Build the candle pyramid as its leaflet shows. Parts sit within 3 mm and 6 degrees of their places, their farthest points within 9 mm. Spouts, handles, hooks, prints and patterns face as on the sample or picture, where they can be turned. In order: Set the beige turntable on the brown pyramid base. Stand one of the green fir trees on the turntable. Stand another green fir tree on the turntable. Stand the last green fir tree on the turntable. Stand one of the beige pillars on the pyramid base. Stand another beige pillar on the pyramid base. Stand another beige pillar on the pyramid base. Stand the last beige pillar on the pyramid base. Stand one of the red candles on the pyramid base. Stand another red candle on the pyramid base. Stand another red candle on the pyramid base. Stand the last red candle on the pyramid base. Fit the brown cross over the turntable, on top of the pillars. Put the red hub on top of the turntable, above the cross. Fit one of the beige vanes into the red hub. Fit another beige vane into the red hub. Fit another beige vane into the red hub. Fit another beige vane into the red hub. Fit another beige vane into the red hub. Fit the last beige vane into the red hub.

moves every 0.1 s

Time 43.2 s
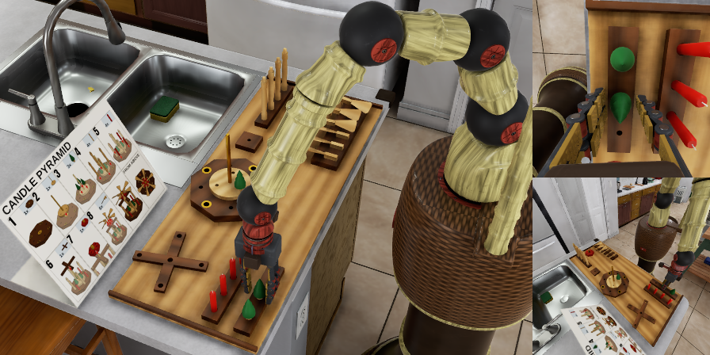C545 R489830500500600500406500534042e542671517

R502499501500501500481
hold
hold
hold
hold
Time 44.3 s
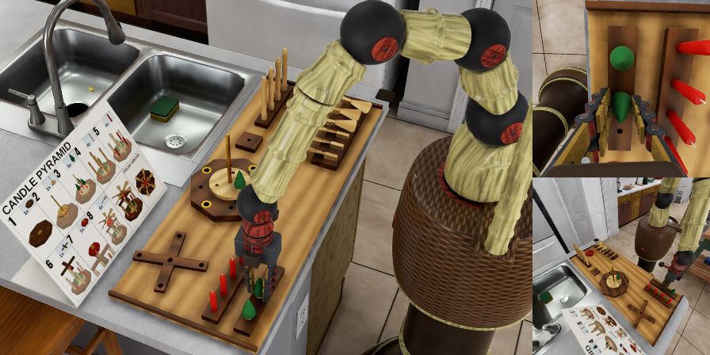C545 R489828500500600500406500535028e543670517

R501467501500506500500
R500459505500511500500
R496455516500515500500
R491459528500517499500
R486473541500518499500
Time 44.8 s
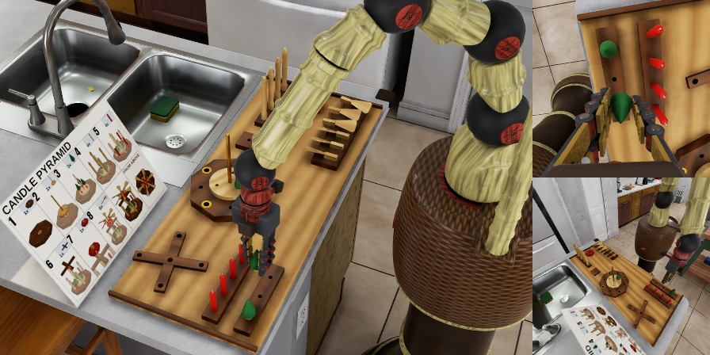C545 R488810505500600499414500551028e552657524

R483489549500518500500
R482500552501517500500
R482505551501517500500
R483507551501518500500
R484507552501518501500
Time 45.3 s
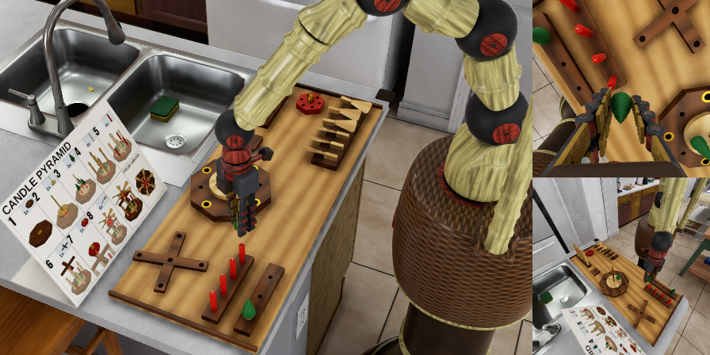C545 R478808534501600499438502578028e547659538

R484507552501517501500
R483507552501517500500
R483507552501518500500
R482507552501518501500
R483507551501517501500
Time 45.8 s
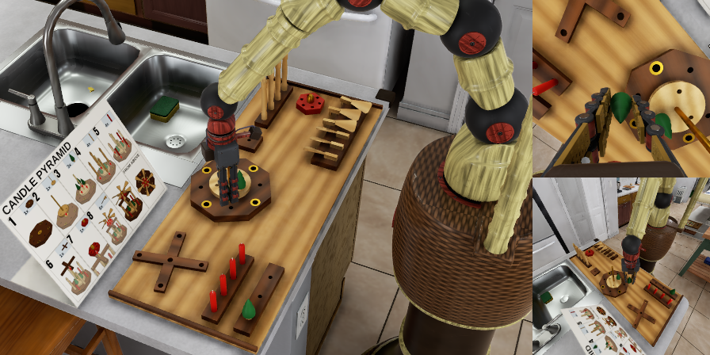C545 R468812562500600499467501594028e540666552

R484508550501517500500
R486509546501516500500
R488510539501514501500
R492511526501510501500
R496510514501506501500
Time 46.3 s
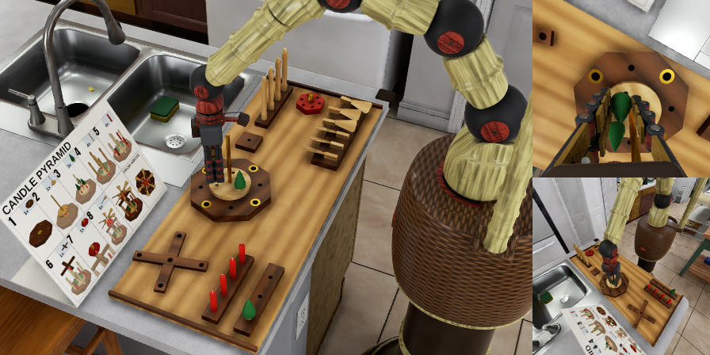C545 R461818584500600499493501600028e534675564

R499505505
R502500501500501500500
hold
hold
hold
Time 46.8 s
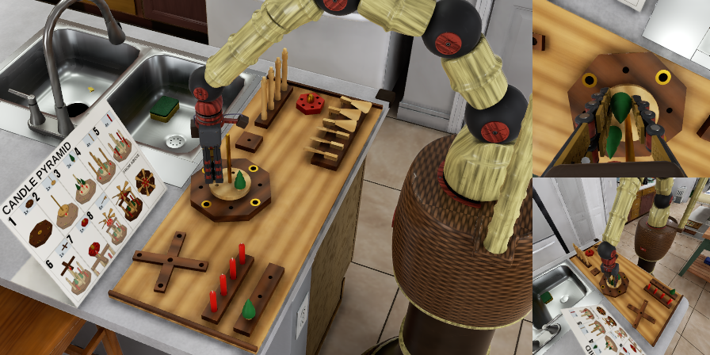C545 R461819586500600499496501600028e533676565

R503501501
R504502500
R505503500
R505503500
R504504500
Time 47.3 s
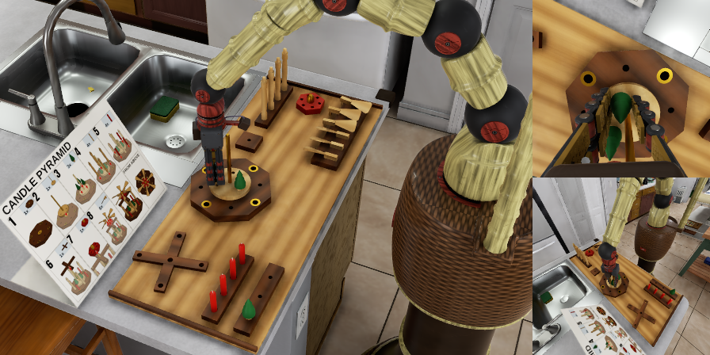C545 R462821586500600499496501600028e533677565

R502504500
R501503501
R501503501
R501504501
R502503500
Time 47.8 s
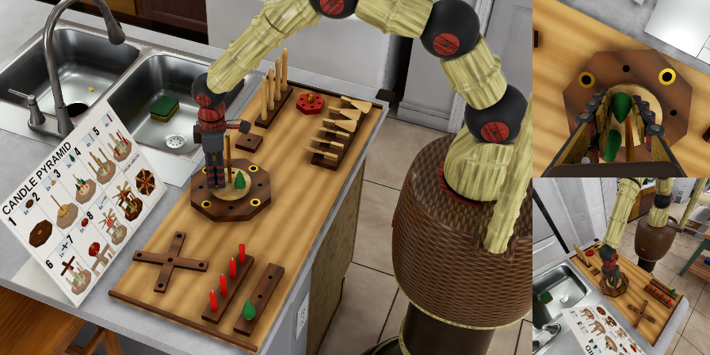C545 R462824586500600499496501600028e532679565

R502501500
hold
hold
R501498501
hold
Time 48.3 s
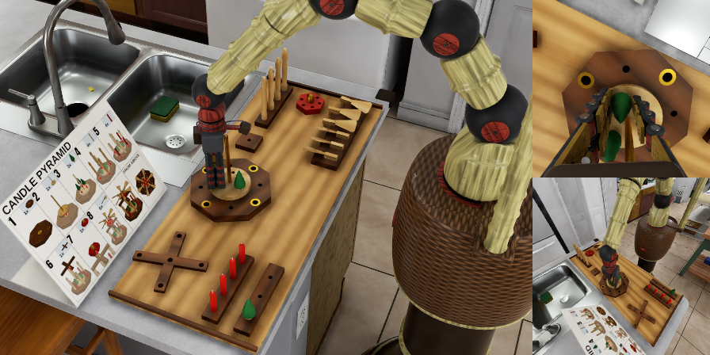C545 R462824586500600499496501600028e532679565

hold
R502499500
R502499500500500501510
hold
R502499500500500500500
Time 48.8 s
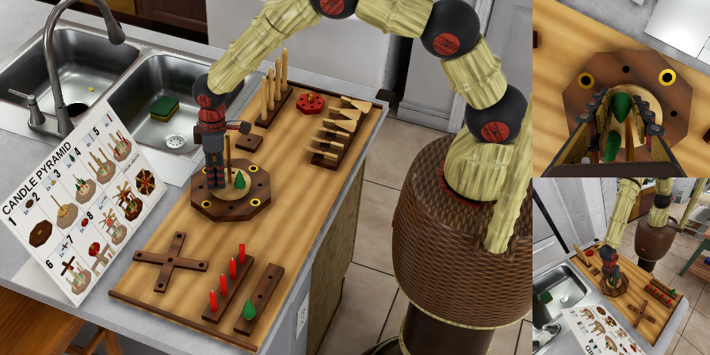C545 R462824586499600499496501600028e532678565

hold
hold
hold
R501496501
R502489501
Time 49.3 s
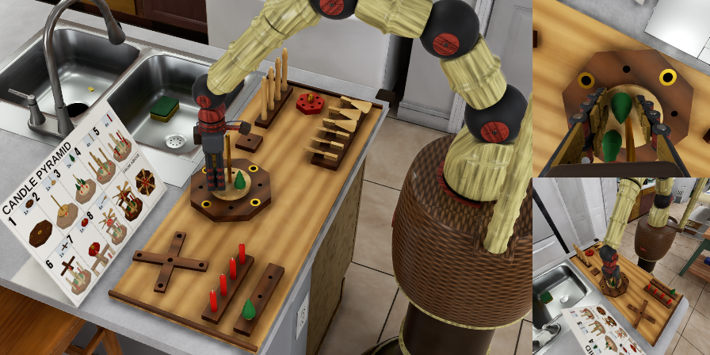C545 R462824586500600499496501600038e532678565

R502482501
R502475500
R501471500500500500504
R501468498500502500500
R500469492500504500500
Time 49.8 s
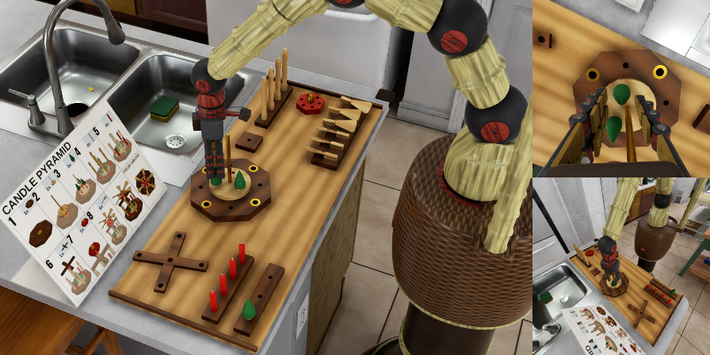C545 R462812585499600500497500600039e537671564

R497474477500506500500
R494482463500507499500
R494492453500508499500
R496499449500509500500
R501502447499510500500
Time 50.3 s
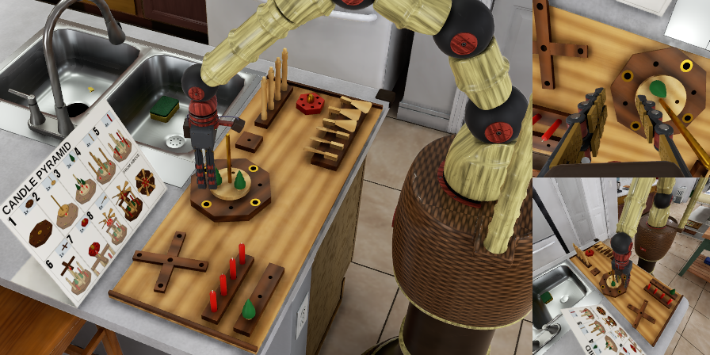C545 R459804568500600500509500600042e538666552

R507501448499509500500
R512500450499509500500
R514500450499509500500
R516501450499509500500
R518502450500509500500
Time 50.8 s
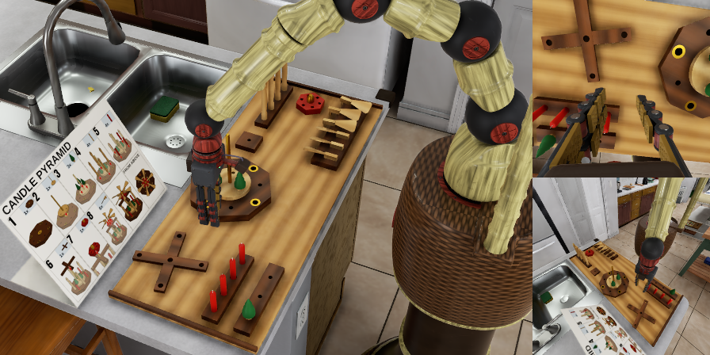C545 R463806536500600500528500596042e540664538

R519501451500509500500
R521501452499509500500
R523500453499509500500
R524500453499509500500
R524501453499509500500
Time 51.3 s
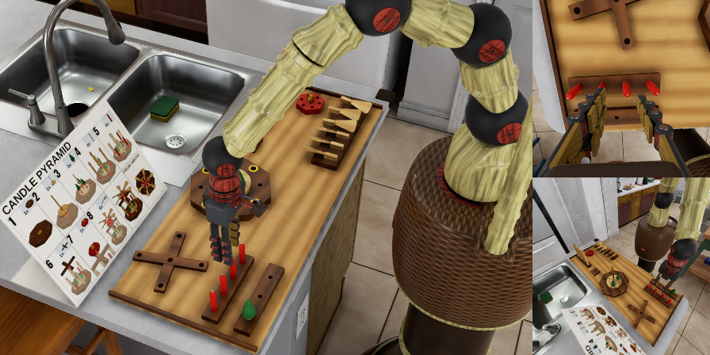C545 R474808509500600500544500590042e545662525

R522502455499509500500
R519504458499508500500
R518506464499507499500
R513508476499506499500
R508508487499504500500
